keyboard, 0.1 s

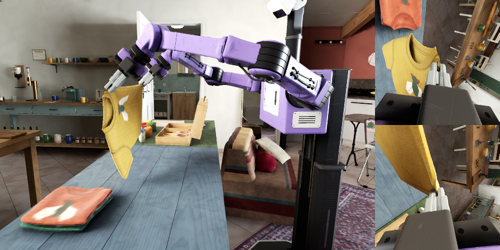R -209 28 1184, -71 71 7, -70 -71 6, 4. L -243 30 797, -70 71 6, -71 -71 6, 4. Base. Camera 1197, 0 19 98, 100 0 0

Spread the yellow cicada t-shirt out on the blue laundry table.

R> d6 f7 s3 L> d6 f7 s3
